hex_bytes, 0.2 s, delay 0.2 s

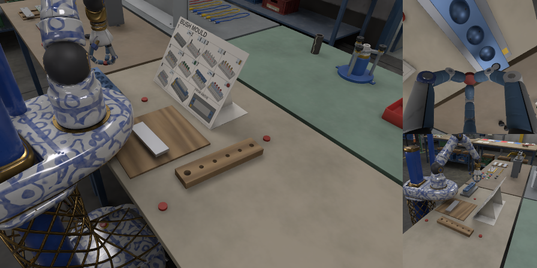R -379 603 1160, 0 100 2, -86 -1 51, 19, tips 0 -18 133, 15 8 133, -16 9 133. Base. Camera 707, 2 64 76, 100 -3 0

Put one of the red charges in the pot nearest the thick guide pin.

89D82082C800800800F75800800800800800800800800800800800800
